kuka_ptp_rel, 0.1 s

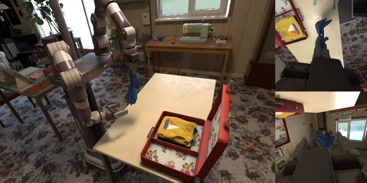R joints 31 63 52 80 -90 -78 161, 367 -119 165, 46 87 -20, -89 46 -7, 90. L joints -28 23 14 96 0 47 -90, 423 -4 376, 0 0 -100, -88 47 0, 6. Torso joints 843. Base. Camera 854 -727 770, -42 73 -54, 89 44 -11

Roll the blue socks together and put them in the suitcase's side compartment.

R: PTP_REL {A1 -0.20, A2 1.24, A3 -0.38, A4 -1.03, A5 0.09, A6 -0.33, A7 0.51}
L: GRIP(4.1)
